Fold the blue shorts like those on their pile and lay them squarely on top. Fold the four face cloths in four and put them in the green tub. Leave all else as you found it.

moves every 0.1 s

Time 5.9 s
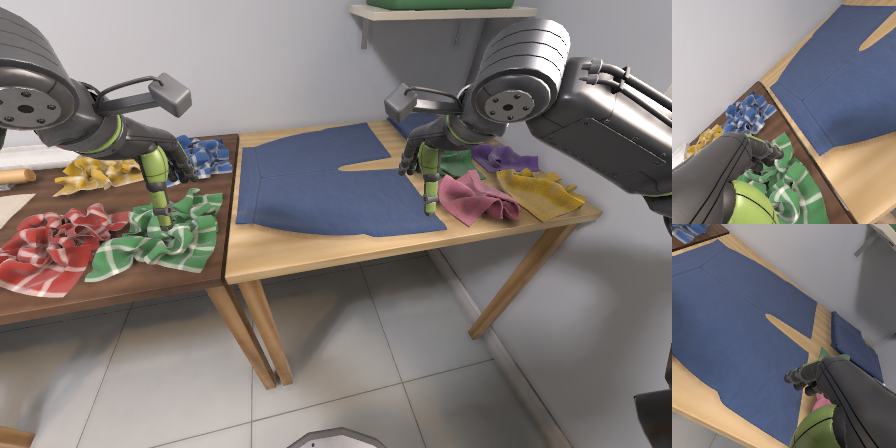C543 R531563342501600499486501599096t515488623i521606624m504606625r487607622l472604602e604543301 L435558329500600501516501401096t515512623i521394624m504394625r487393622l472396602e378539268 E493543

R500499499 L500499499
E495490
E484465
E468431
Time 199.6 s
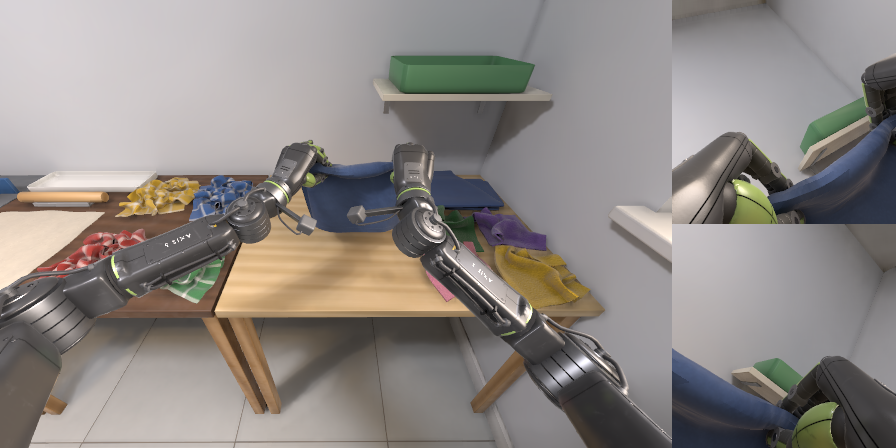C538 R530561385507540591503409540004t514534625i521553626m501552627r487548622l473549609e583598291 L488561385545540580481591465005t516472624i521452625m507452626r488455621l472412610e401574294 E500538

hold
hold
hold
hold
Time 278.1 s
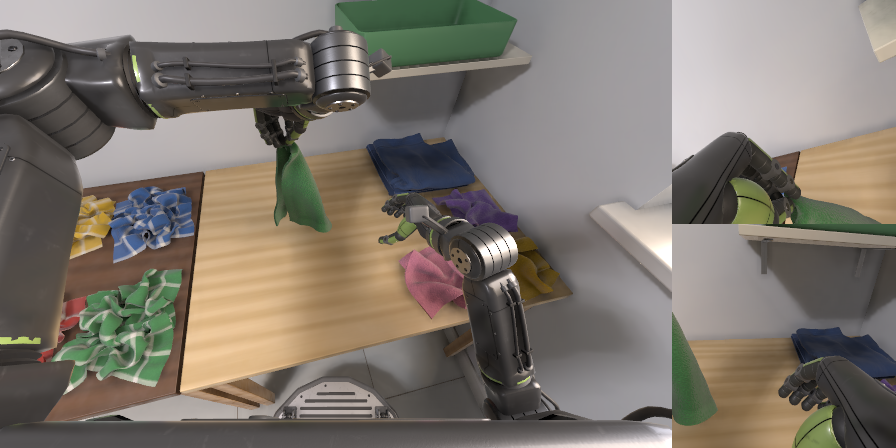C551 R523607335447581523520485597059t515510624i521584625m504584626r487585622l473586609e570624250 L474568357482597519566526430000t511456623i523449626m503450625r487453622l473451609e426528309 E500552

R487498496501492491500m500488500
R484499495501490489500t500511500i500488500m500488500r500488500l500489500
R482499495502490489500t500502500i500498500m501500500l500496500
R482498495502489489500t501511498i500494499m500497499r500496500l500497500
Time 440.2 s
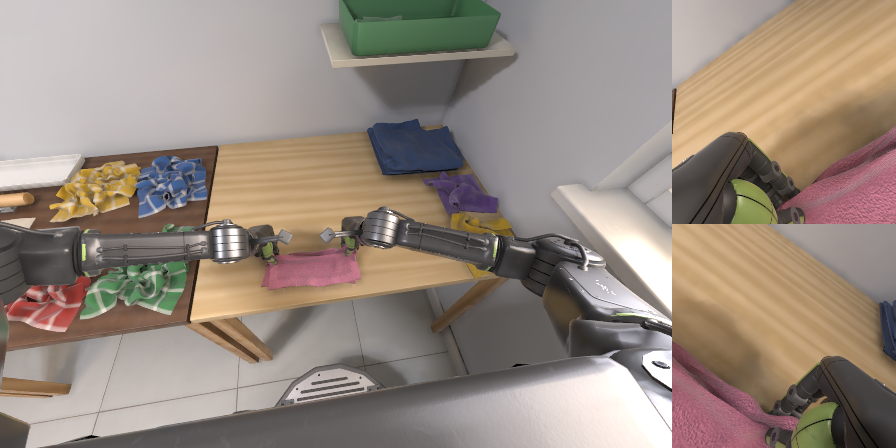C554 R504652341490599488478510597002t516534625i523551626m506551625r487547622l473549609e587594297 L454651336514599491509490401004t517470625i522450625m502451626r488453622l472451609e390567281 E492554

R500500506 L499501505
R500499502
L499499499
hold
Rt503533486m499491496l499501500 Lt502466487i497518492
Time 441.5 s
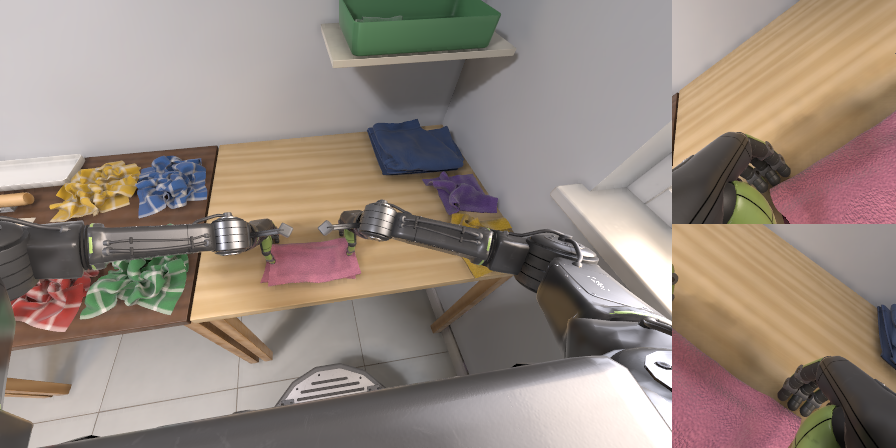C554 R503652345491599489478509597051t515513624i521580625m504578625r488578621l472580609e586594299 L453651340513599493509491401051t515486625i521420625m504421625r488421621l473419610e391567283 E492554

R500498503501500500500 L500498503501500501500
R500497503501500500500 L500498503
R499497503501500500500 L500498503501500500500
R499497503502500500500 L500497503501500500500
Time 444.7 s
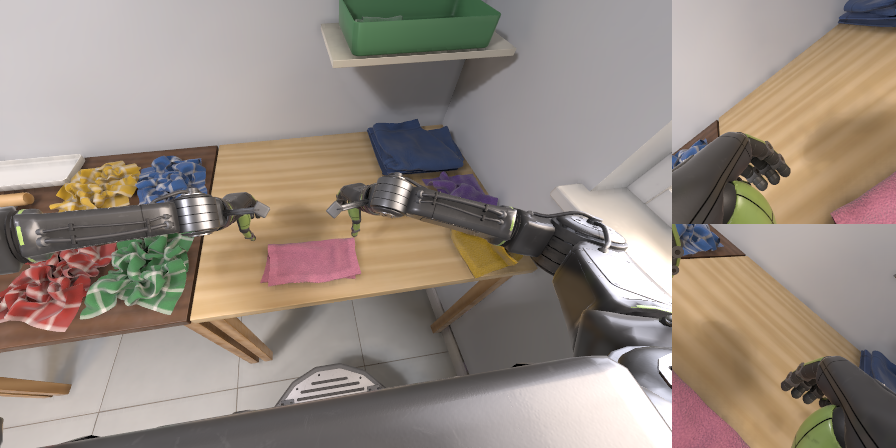C554 R503633352490600500461496592080t515500625i521594626m504594625r488595622l472594608e591585302 L443630345508600505507505400051t515486625i521420625m504420625r488420621l473418610e383556277 E492554

R490495492501483499500 L487488492500503502500
R490496491500483499500 L488488492501504502500
R491496491500484499500 L489488492501504503500
R491497491501484500500 L490488492501503503500e493490491
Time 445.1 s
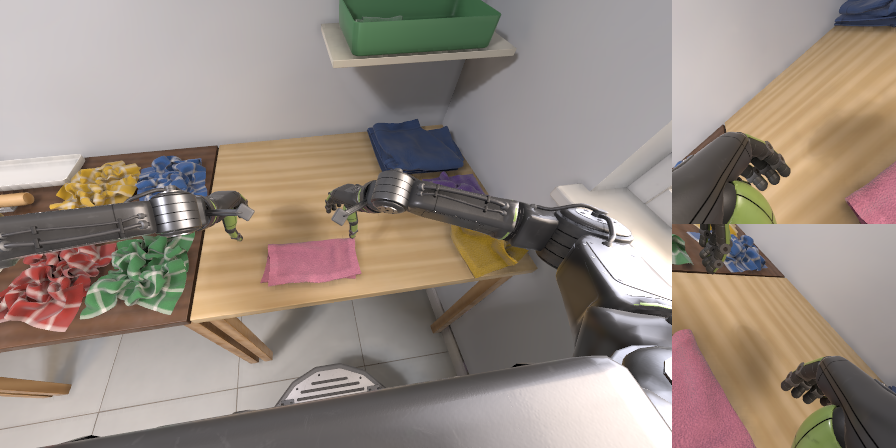C554 R499632348492600499439496579080t515499625i521594626m504594625r488595622l472595607e591583304 L437626341504600506501506400051t515486625i521420625m504420625r488420621l473418610e379553271 E492554

R490498492501484500500 L489488492501503502500e493490490
R490499492501484499500 L490488492500503502500
R490499491500484499500 L490489492500503502500
R490497491501484499500 L491488492501503502500
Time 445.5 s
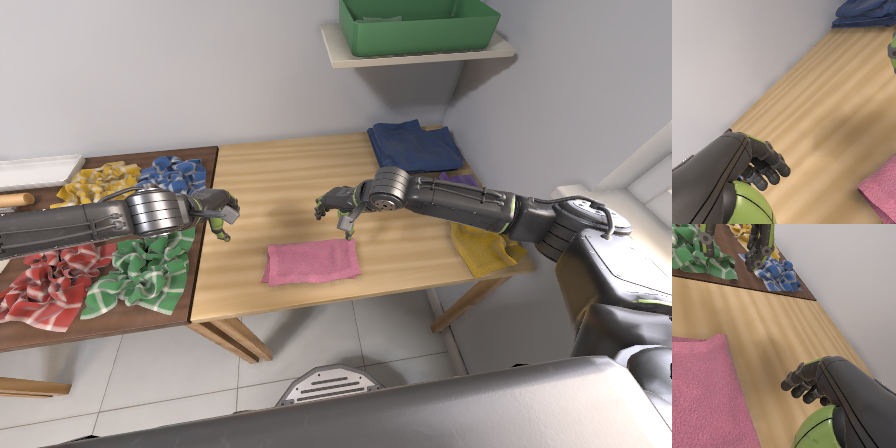C554 R495632345494600498421496562080t515499625i521594626m504594625r488595622l472595607e590580306 L433621338501600507497507400051t515486625i521420625m504420625r488420621l473418610e375549266 E492554

R490499491501484499500 L491489492501503502500
R490500491501484500500 L492489492500503501500
R490501491501484500500 L492488492500503500500
R490502491501484500500 L493489492501504500500
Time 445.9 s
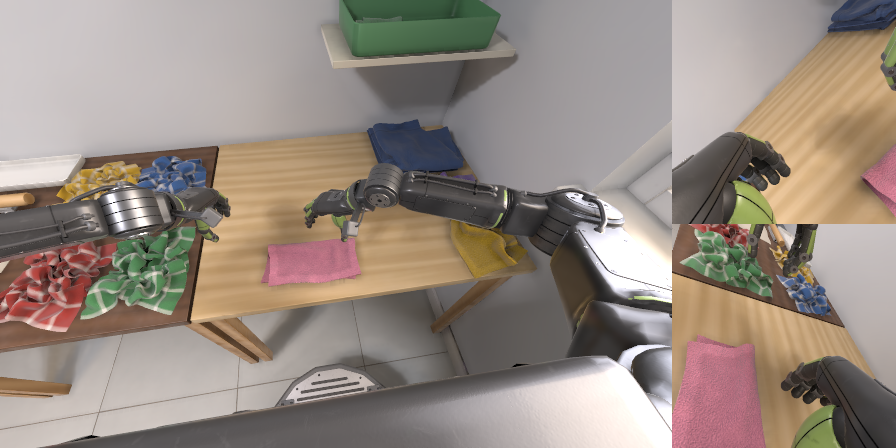C554 R490633341495600498409496541080t515499625i521594626m504594625r488595622l472595607e587578308 L429617335501600507492507401051t515486625i521420625m504420625r488420621l473418610e372547260 E492554

R490503490501483500500e491495508 L492489492501504500500
R490504491501484500500 L493489492501503500500
R490504491502484500500 L493489492501503500500
R489505490502484500500 L494489492501503499500
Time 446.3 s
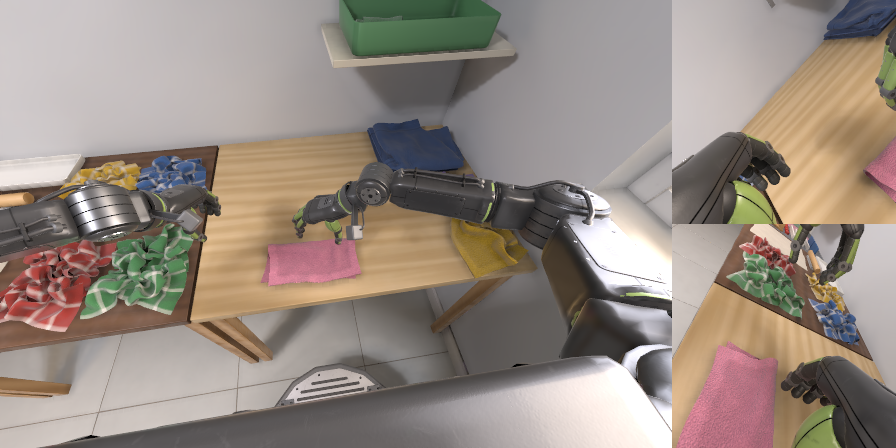C554 R485635337495600499401496516080t515499625i521594626m504594625r488595622l472595607e583577311 L426612332501600509487509401051t515486625i521420625m504420625r488420621l473418610e369545253 E492554

R490507490501484500500 L495489492501503499500
R490508491501484500500 L495489492501503500500
R490508491501484499500 L495490493500503500500
R492506492501487499500 L497491494500503500500
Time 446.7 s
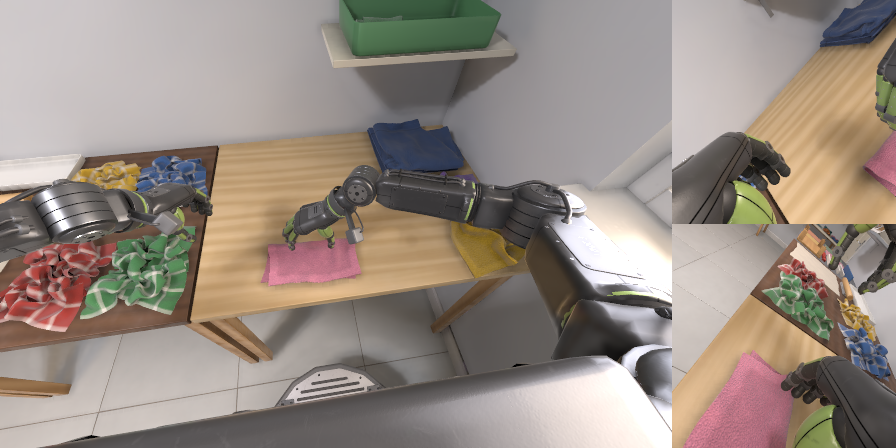C554 R481638333497600499400497492080t515499625i521594626m504594625r488595622l472595607e577579313 L423608329502599510482510402051t515486625i521420625m504420625r488420621l473418610e367544247 E492554

R494504494501491500500 L498493495
R498502497
R500500498500498500500
hold
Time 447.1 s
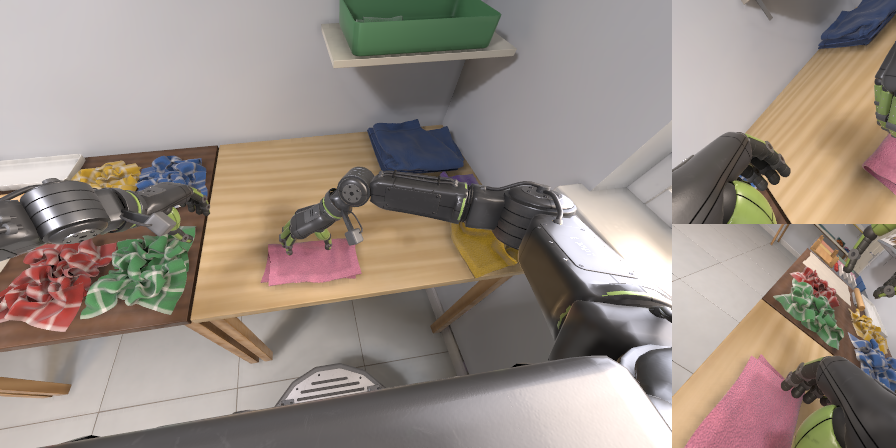C554 R480639332497600499401497486080t515499625i521594626m504594625r488595622l472595607e575580313 L423607328502599510481510402051t515486625i521420625m504420625r488420621l473418610e367544245 E492554

hold
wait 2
R503502499
R504506499
R505510499
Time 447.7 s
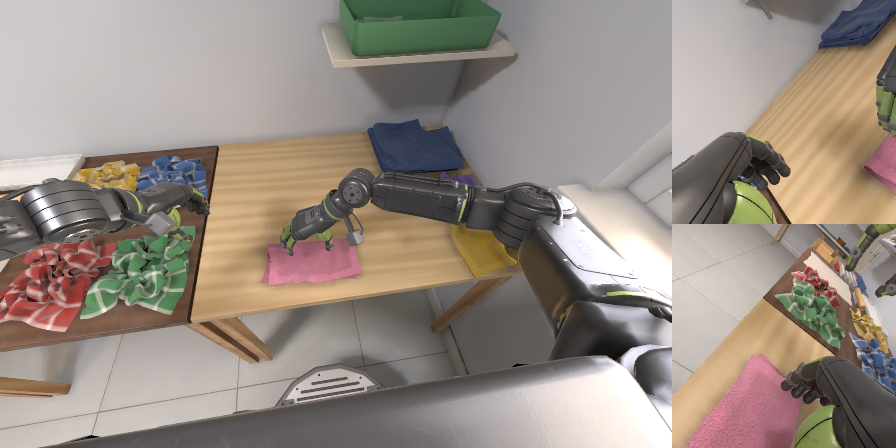C554 R480641332497600499401497486080t515499625i521594626m504594625r488595622l472595607e575581313 L423607328502599510481510402051t515486625i521420625m504420625r488420621l473418610e367544245 E492554

R505513499
R505514498
R504514498
R503514499
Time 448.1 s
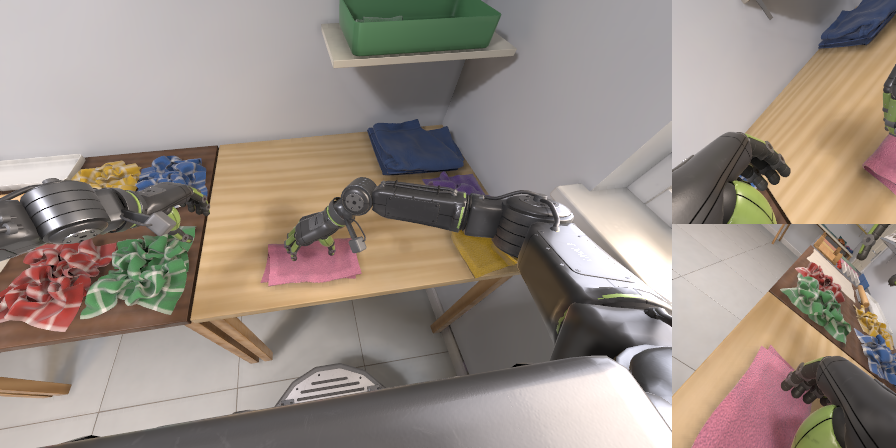C554 R482647332497600499401497486080t515499625i521594626m504594625r488595622l472595607e575583311 L423607328502599510481510402051t515486625i521420625m504420625r488420621l473418610e367544245 E492554

R502515499
R501514499
R501514499e496504499
R501512499
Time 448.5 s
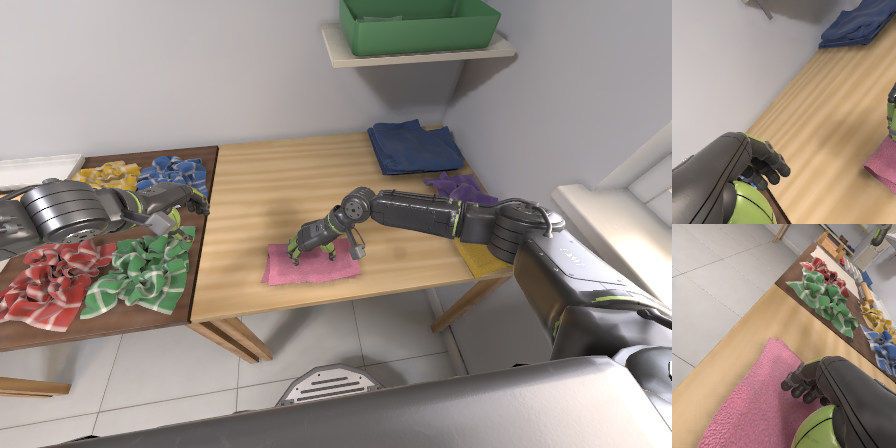C554 R482654332497600499401497486080t515499625i521594626m504594625r488595622l472595607e574586310 L423607328502599510481510402051t515486625i521420625m504420625r488420621l473418610e367544245 E492554

R501507500
R501503499
hold
hold
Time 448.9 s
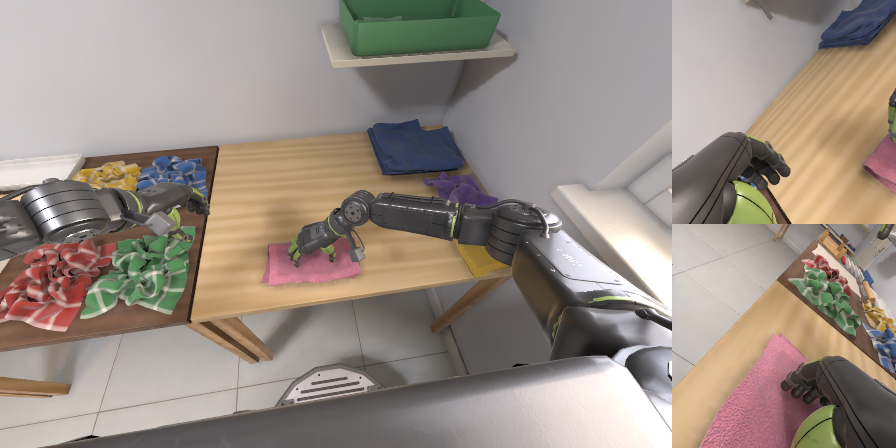C554 R482655332497600499401497486081t515499624i521594626m504594625r488595622l472595607e573587310 L423607329502599510481510402051t515486625i521420625m504420625r488420621l473418610e367544245 E492554

R501502500500500499500t500501500i500500499
hold
R501502499
Rt499502500
R502502499
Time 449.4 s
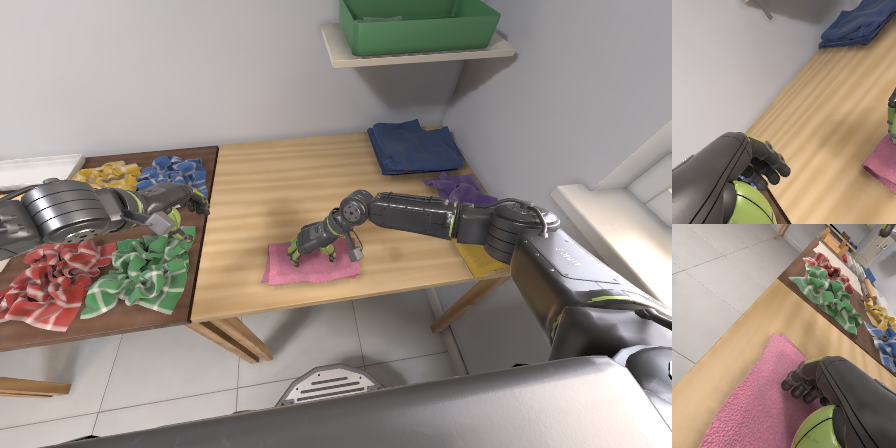C554 R482656332498600499401498486081t515498624i521594625m504594625r488595622l472595607e573587310 L423607329502599510481510402051t515486625i521420625m504420625r488420621l473418610e367544245 E492554

hold
Rt499507500i500493500m500495500r500495500l500496502
hold
Ri500492500m500495500r500495500
Rt500507500i500493500m500495500r500495500l501495501
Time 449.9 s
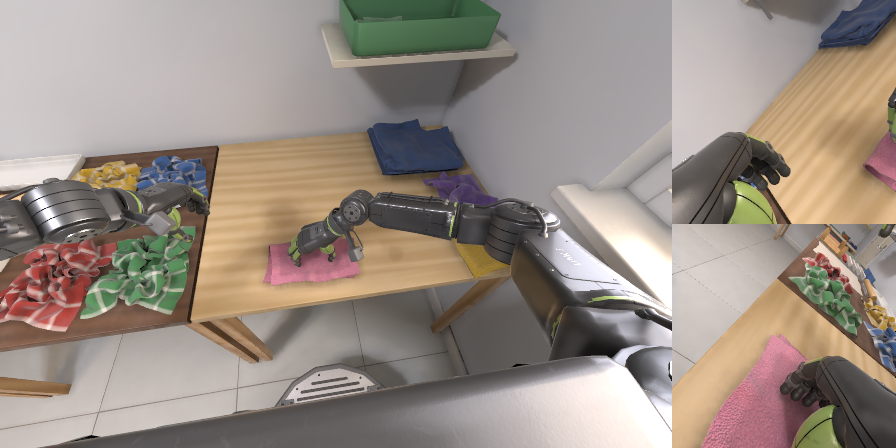C554 R482656332498600499401498486072t515502624i521588625m504590625r488590621l472591608e573587310 L423607329502599510481510402051t515486625i521420625m504420625r488420621l473418610e367544245 E492554

Rt500507500i500493500m500495500r500495500l501493501
Ri500493501m500495501r500495500
Rt500507501i500494501m500495501r500495500l500495500
Rt500507500i500494500m500495500r500495500l499496500
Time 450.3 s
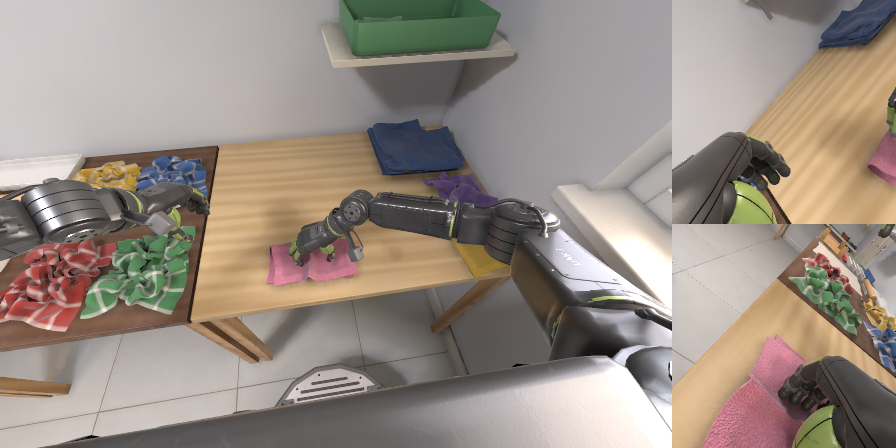C554 R482656332498600500401498486062t515506624i521581626m504584626r488583621l473583609e573587310 L423607329502599510481510402051t515486625i521420625m504420625r488420621l473418610e367544245 E492554

Ri500495500m500495500r500495500l500496500
Ri500495500m500495500r500495500l500496500
Rt501506500i500495500m500495500r500495500l500496500
Rt501506501i500495500m500495500r500495500l500496500
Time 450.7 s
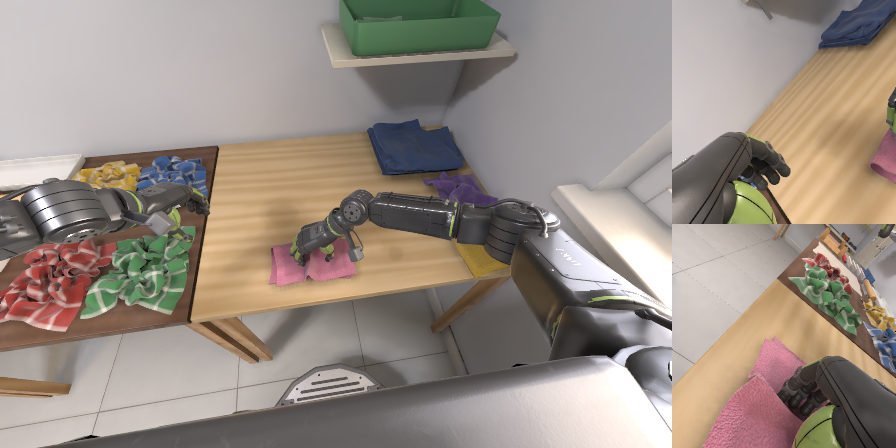C554 R482656332498600500401498486053t515510624i521576625m504579625r488577622l473578609e573587310 L423607329502599510481510402051t515486625i521420625m504420625r488420621l473418610e367544245 E492554

Rt501507501i500495500m500495500r500495500l500496500
Ri500495500m500495500r500495500l500496500
Ri500495500m500495500r500495500l500496500
Rt500506500i500494500m500495500r500495500l500496500
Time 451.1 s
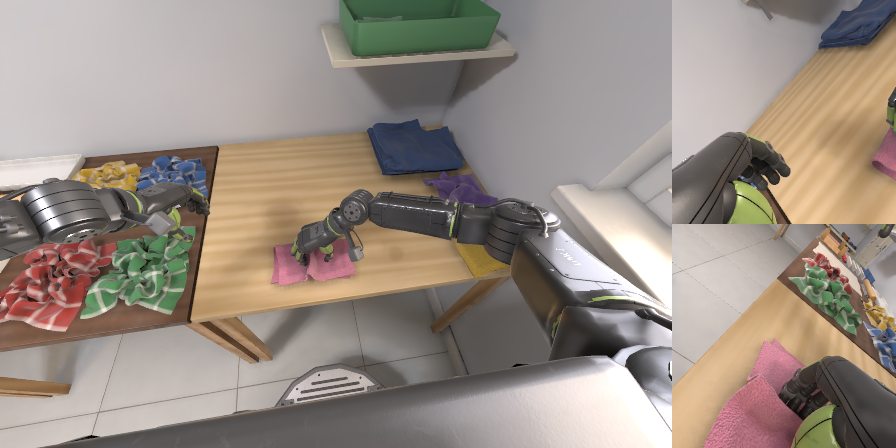C554 R482655332498600500401498486045t515512625i521571626m504573625r488571622l472573609e573587310 L423607329502599510481510402051t515486625i521420625m504420625r488420621l473418610e367544245 E492554

Rt500501500i500494500m500495500r500495500l500495500
Ri500494500m500495500r500495500l500495500
Ri500494500m500495500r500495500l500495500
Ri500494500m500495500r500495500l500495500
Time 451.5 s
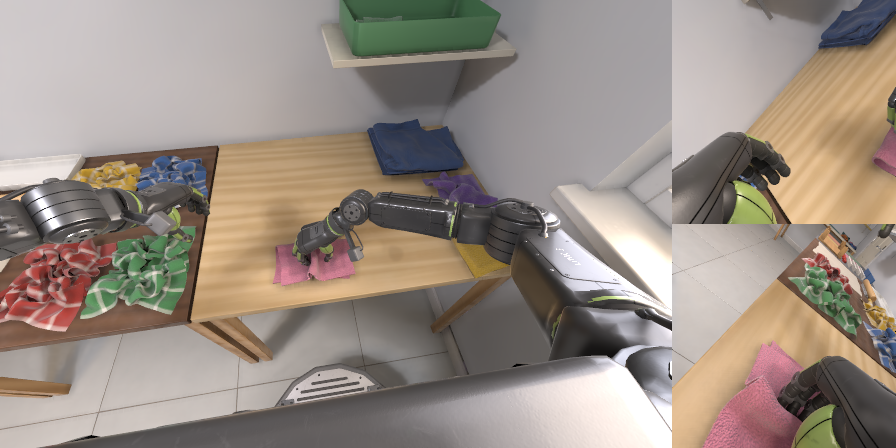C554 R482655332498600500401498486039t515512625i521565626m504567625r488566622l472567609e573587310 L423607329502599510481510402051t515486625i521420625m504420625r488420621l473418610e367544245 E492554

Ri500493500m500495500r500495500l500495500
Ri500493500m500495500r500495500l500494500
Ri500493499m500495500r500495500l500494500
Ri500492499m500495500r500495500l500494500
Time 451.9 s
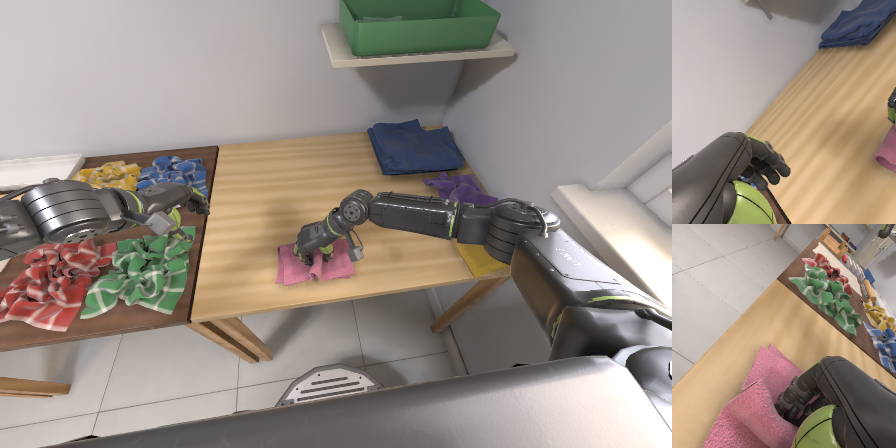C554 R482655332498600500401498486033t515512625i521558626m504561625r488560622l472560609e573587310 L423607329502599510481510402051t515486625i521420625m504420625r488420621l473418610e367544245 E492554

Ri500493499m500495500r500495500l500494500
Ri500494500m500495500r500495500l500494500
Ri500494499m500496500r500495500l500494500
Ri500494499m500495500r500495500l501494500
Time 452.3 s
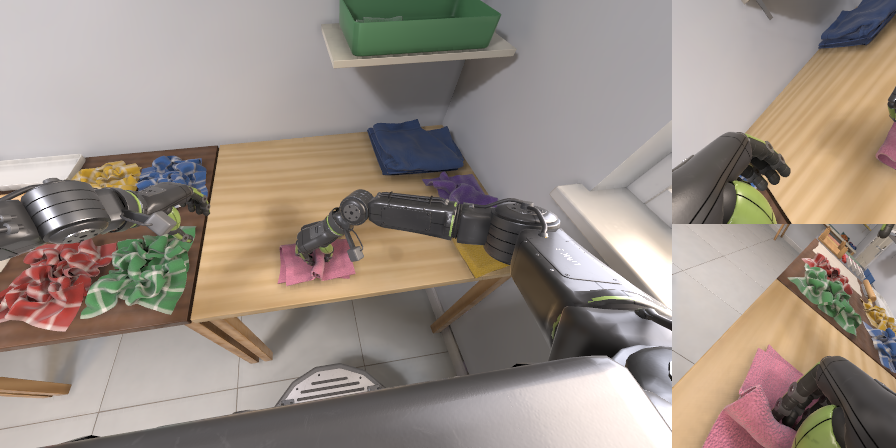C554 R482655332498600500401498486027t515512625i521552626m504556625r488554622l472553610e573587310 L423607329502599510481510402051t515486625i521420625m504420625r488420621l473418610e367544245 E492554

Ri500494498m500495500r500495500l501495500
Rm500496500r500494500
Rm500495500
Rm500495500
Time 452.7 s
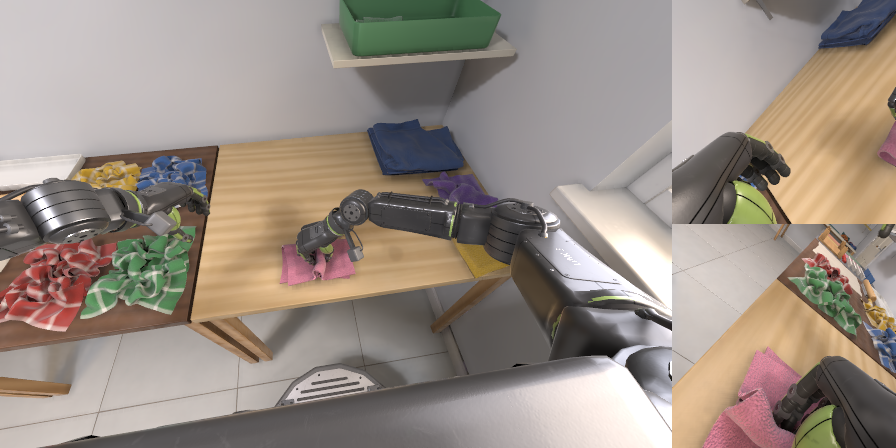C554 R482655332498600500401498486022t515512625i521548624m504550625r488548622l473549610e573587310 L423607329502599510481510402051t515486625i521420625m504420625r488420621l473418610e367544245 E492554

hold
Rt501521498i499497499m500498499
Rt502533493i498491496m500496497
Rt503542489i498486494m500493496
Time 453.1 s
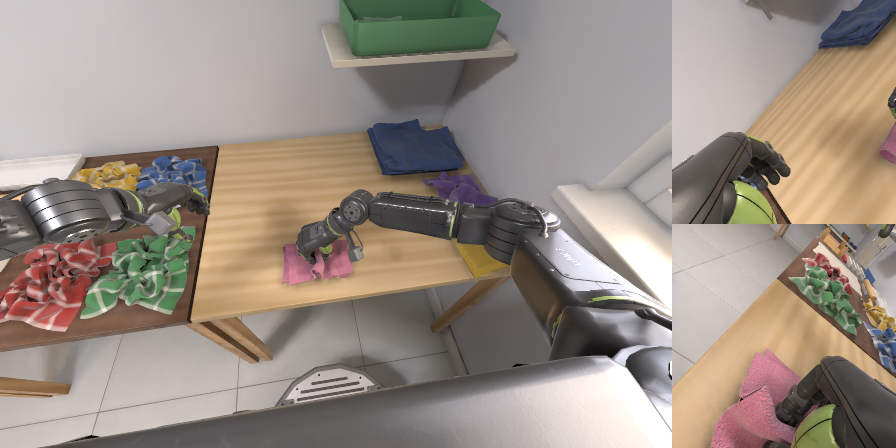C554 R482655332498600500401498486009t515524624i520546624m504548625r488547622l473549610e573587310 L423607329502599510481510402051t515486625i521420625m504420625r488420621l473418610e367544245 E492554

Rt503534489i498485493m500492496
Rt503532489m501491496
Rt504533488m502491496
Rt503534488
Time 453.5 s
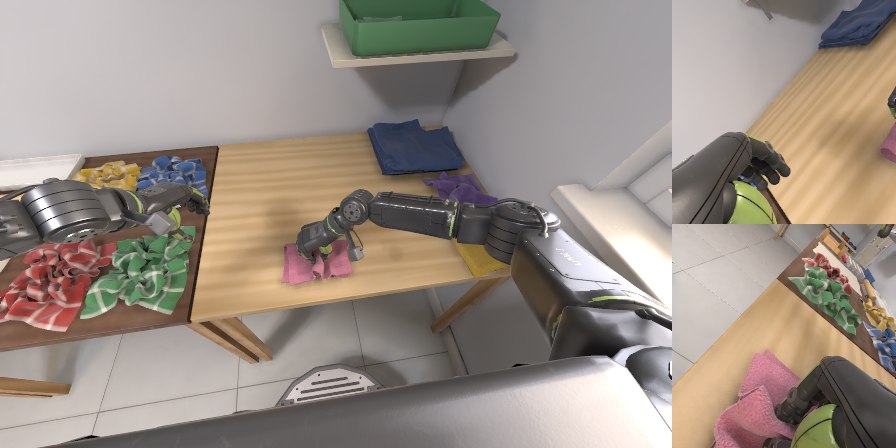C554 R482655332498600500401498486007t515525624i522546624m505547625r488547622l473549610e573587310 L423607329502599510481510402051t515486625i521420625m504420625r488420621l473418610e367544245 E492554

hold
Rt503534488
hold
hold
Rt503534488
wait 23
R502500497500500500500
R502497497
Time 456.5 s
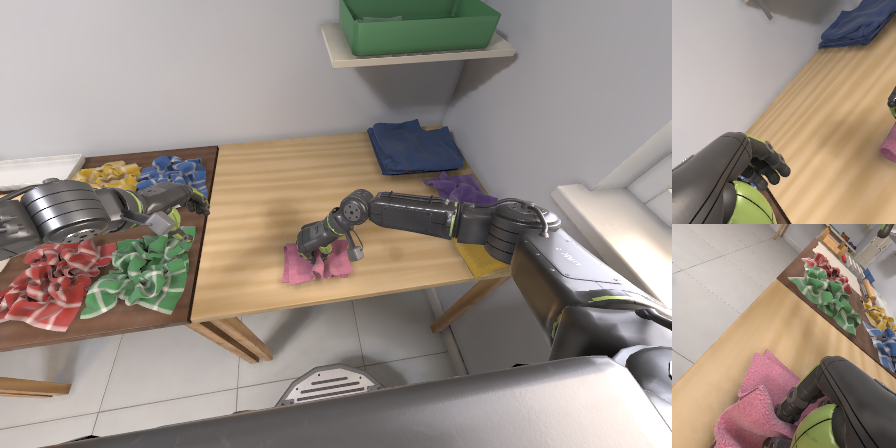C554 R482655332498600500401498486007t516525624i522546624m507547625r488548622l473549610e573586310 L423607328502599510481510402051t515486625i521420625m504420625r488420621l473418610e367544245 E492554

R502493498
R501488499t503534488
R501486499500500501500
R501485499
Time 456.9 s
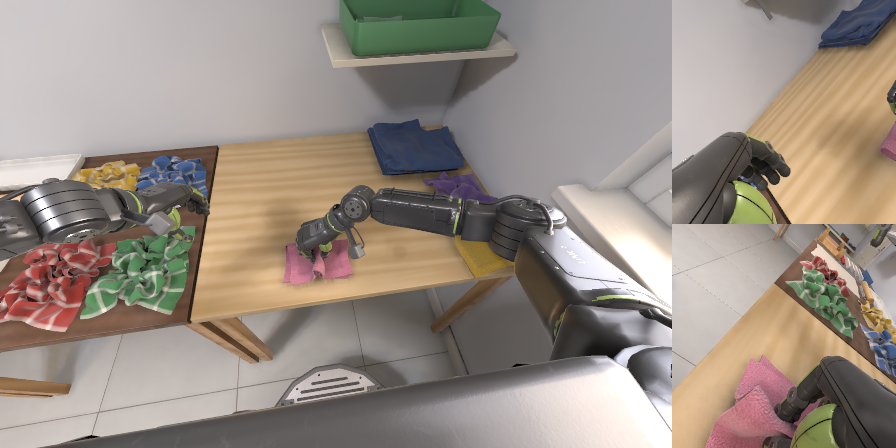C554 R482651332498600500401498486006t516526625i522546624m507548626r488548622l473549610e575585310 L423607328502599510481510402051t515486625i521420625m504420625r488420621l473418610e367544245 E492554

R501485499
R501485499
R501486499
R501486499
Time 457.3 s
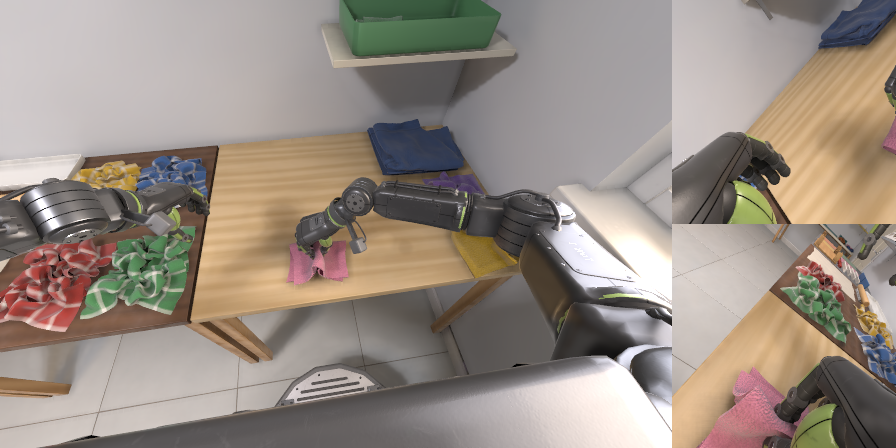C554 R482645332497600500401497486006t516526625i522547624m507548626r488548622l473549610e576582311 L423607328502599510481510402051t515486625i521420625m504420625r488420621l473418610e367544245 E492554

R501486500
R501487499500500501500
R501489499
R501492499
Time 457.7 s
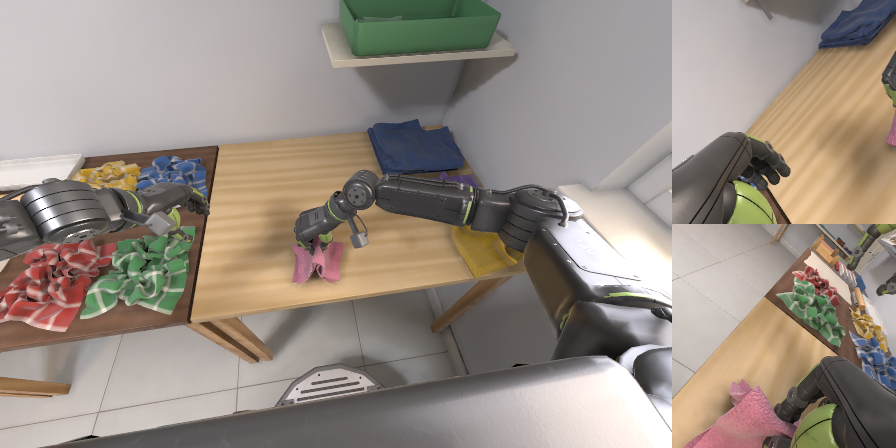C554 R482640332497600500401497486006t516526625i522547624m507548626r488548622l473549610e577580312 L423607328502599510481510402051t515486625i521420625m504420625r488420621l473418610e367544245 E492554

R501495499
hold
hold
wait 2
R501491500500501500500
